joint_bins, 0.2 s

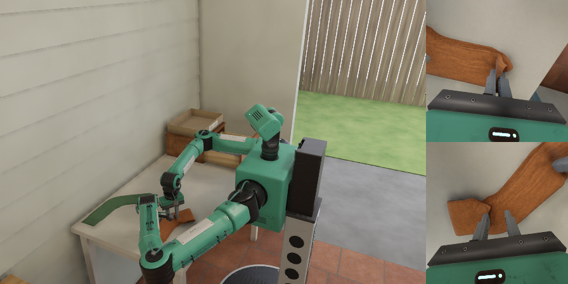R joints 91 -5 -96 90 -89 84 -50, 458 173 36, 0 -1 -100, 58 82 -1, 32. L joints 75 70 -82 123 85 -83 59, 469 320 16, 1 -9 -100, -10 99 -9, 6. Torso joints 521. Base. Camera -262 1246 1067, 38 -81 -44, -90 -43 1

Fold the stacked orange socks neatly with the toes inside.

135 130 134 131 134 134 128 74 128 128 128 128 128 128 128 0 128 128 128 128
